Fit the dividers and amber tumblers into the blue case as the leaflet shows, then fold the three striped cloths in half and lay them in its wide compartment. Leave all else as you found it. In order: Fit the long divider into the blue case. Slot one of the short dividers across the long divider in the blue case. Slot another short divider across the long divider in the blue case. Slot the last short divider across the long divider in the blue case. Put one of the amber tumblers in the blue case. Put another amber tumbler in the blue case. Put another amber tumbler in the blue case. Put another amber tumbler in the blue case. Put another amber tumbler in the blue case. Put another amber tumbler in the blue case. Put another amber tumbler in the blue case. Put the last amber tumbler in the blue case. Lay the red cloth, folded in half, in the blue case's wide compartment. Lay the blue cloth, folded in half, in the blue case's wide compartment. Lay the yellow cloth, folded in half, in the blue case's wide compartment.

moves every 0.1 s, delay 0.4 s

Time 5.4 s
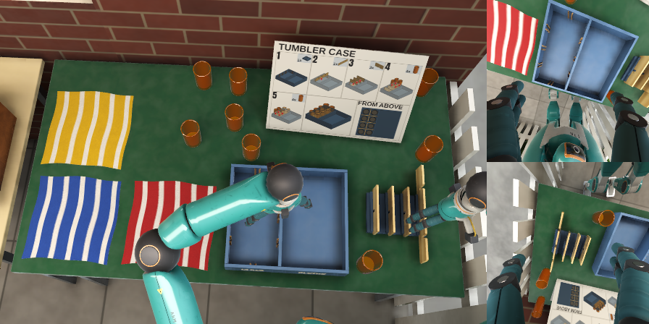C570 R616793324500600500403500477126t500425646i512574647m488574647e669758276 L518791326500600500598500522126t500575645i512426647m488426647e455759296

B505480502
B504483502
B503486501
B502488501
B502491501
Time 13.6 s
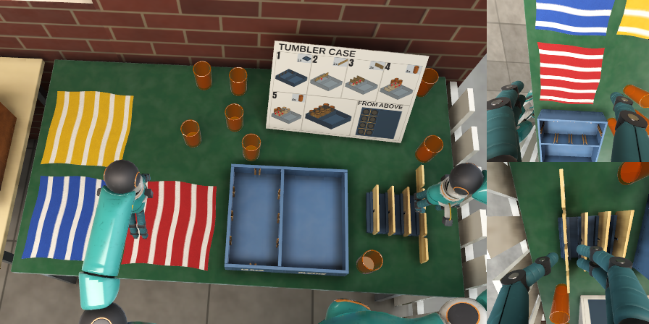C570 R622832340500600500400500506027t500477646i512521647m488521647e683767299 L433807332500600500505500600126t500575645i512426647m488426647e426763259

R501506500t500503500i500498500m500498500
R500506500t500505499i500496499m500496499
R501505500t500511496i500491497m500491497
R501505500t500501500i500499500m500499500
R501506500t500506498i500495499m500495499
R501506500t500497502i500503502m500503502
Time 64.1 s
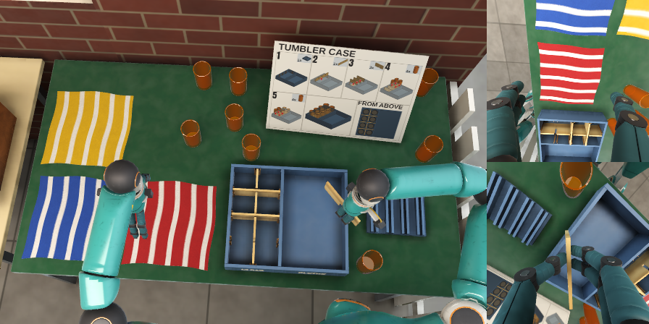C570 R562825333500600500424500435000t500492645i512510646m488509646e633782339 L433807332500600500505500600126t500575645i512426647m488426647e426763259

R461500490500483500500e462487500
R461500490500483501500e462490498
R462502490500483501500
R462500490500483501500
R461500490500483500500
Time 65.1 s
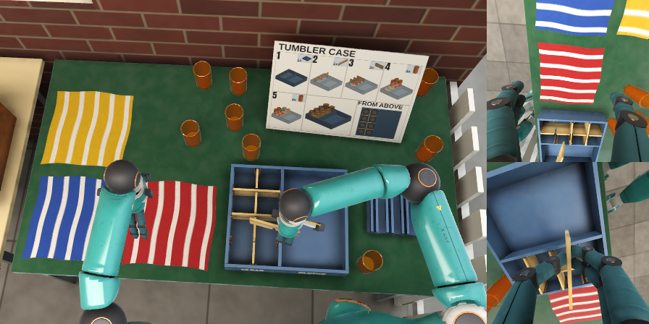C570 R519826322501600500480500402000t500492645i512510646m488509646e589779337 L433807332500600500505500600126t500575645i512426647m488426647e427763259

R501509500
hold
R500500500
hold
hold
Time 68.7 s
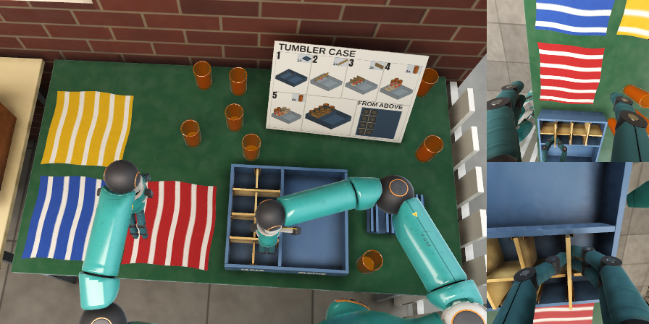C570 R511847320500600496496496400000t500492645i512509646m488509646e585791335 L433807332500600500505500600126t500575645i512426647m488426647e426763259

R500505500
hold
R500500500
hold
hold
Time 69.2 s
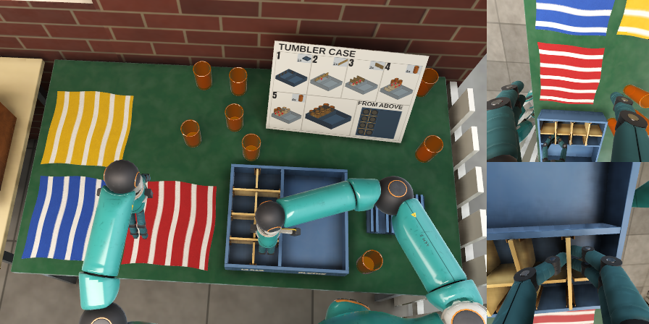C570 R511850320499600496496496400000t500492645i512509646m488509646e585792335 L433807332500600500505500600126t500575645i512426647m488426647e426763259

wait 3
Rt500516492i500486494m500485493
Rt500507497i500494498m500494498
Rt500499500i500501500m500501500
Rt500498500i500502500m500502500
Rt500497500i500503500m500503500
Rt500496500i500504500m500504500
Rt500492500i500507500m500507500
Ri500505500m500505500
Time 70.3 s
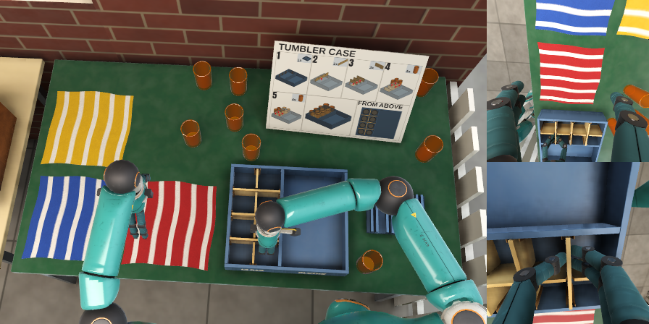C570 R511849320500600496496496400004t500490645i512511646m488511646e585792335 L433807332500600500505500600126t500575645i512426647m488426647e426763259

hold
hold
Rm500501500
hold
hold
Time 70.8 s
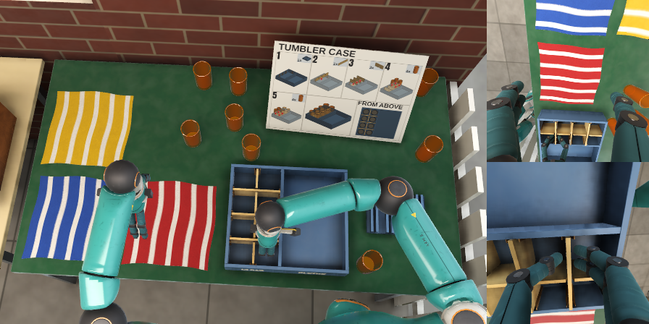C570 R511850320500600496496496400018t500482645i512517646m488517646e585792335 L433807332500600500505500600126t500575645i512426647m488426647e426763259

R500488500
R500475500t500495500i500505500m500505500
R502463501500502500500t500486500i500514500m500513500
R504458503500506500500t500479500i500521500m500521500
R508466505500512499500t500474500i500526500m500526500
R513480507500516499500
R514488508500518499500i500512500
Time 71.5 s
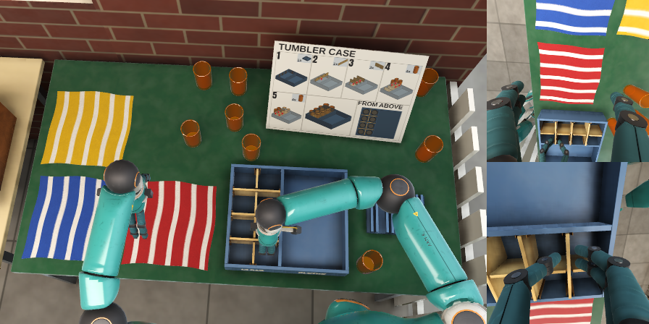C570 R511840320499600496494496400028t500477645i512522646m488522646e585787335 L433807332500600500505500600126t500575645i512426647m488426647e426763259

R514491508500519499500
R514491507500519499500
R514492507500519499500e515492504
R514491508501519499500
R514491508501519499500
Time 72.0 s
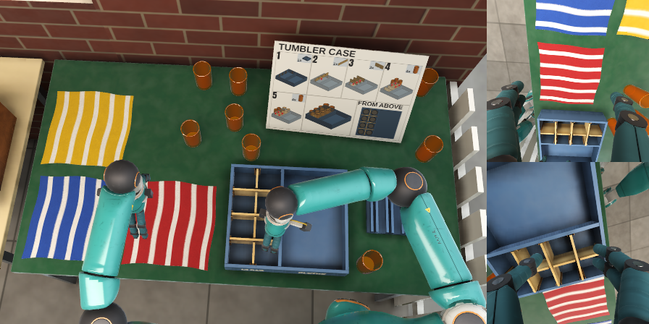C570 R517828324499600496465496406078t500452645i512547646m488547646e591781337 L433807332500600500505500600126t500575645i512426647m488426647e426763259

R514491507500519499500
R514492507500519499500
R514491508501519499500
R514490508501519499500
R513491507500519500500
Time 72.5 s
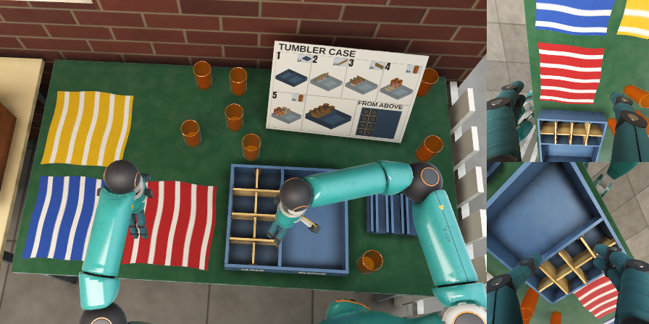C570 R525823328499600497434497425079t500451645i512547646m488547646e599777339 L433807332500600500505500600126t500575645i512426647m488426647e426763259

R513492507500518500500
R514492507500518499500
R515491508501519499500
R518492509501519499500
R520494509500519500500
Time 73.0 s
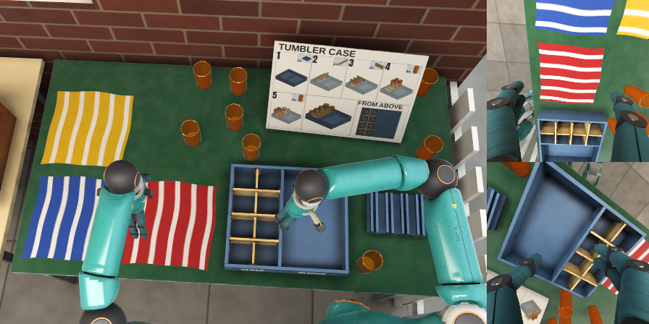C570 R533818332499600499412498453079t500451645i512547646m488547646e606775340 L433807332500600500505500600126t500575645i512426647m488426647e426763259

R524496509501519501500e527495499
R526498509501519501500e530496498
R527498510501519501500e531498497
R527498510501518502500e531497495
R528498510501518502500
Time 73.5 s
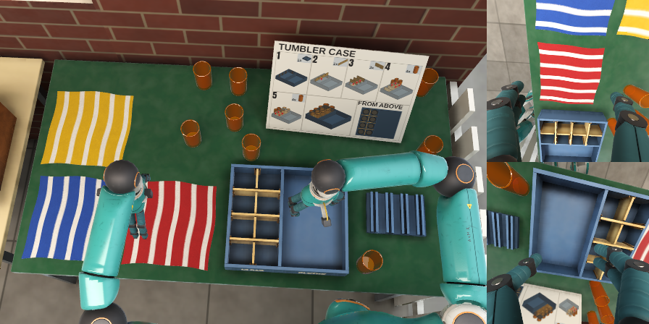C570 R543814337499600501401499488079t500451645i512547646m488547646e617772340 L433807332500600500505500600126t500575645i512426647m488426647e426763259

R528498510501519501500
R528499510501519501500
R527497511501519501500
R527497510501519501500
R527498510501518501500
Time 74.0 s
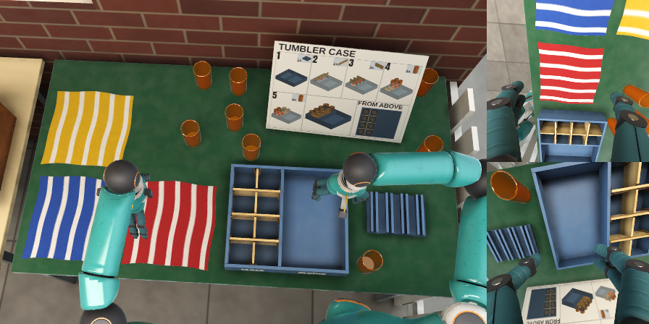C570 R559813342496600504403495524079t500451645i512547646m488547646e634770337 L433807332500600500505500600126t500575645i512426647m488426647e426763259

R527498510502518502500
R527498510502519502500
R528498510501519501500
R527498510501519501500
R527497511501519501500
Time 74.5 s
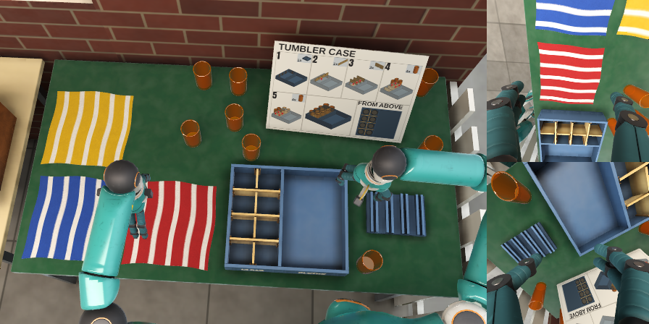C570 R574812348495600508418491556079t500451645i512547646m488547646e649769332 L433807332500600500505500600126t500575645i512426647m488426647e426763259

R527498510501518501500
R525498509501516501500
R521498508501514501500
R515499506501511501500
R510499504501508501500
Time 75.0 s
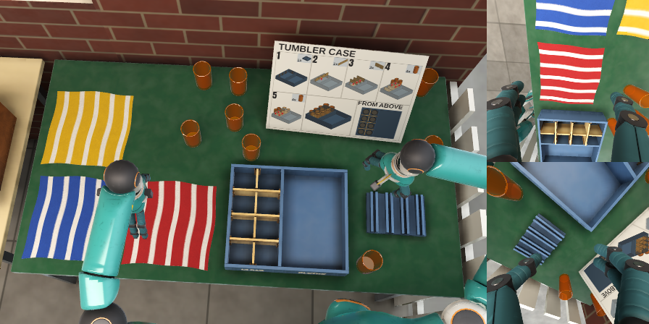C570 R589811354496599512443488581079t500451645i512547646m488547646e661768324 L433807332500600500505500600126t500575645i512426647m488426647e426763259

R506499502
R502500501500501500500
hold
hold
R505500503501504501500
